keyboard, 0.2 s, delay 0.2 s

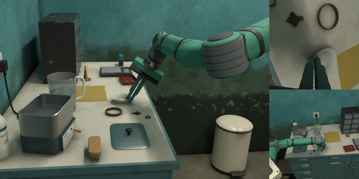R -9 453 1144, -46 88 12, -85 -47 22, 5. Camera 474, 1 34 94, 100 -2 0

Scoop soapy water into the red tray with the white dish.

> a4 r13 s5 q1 x3
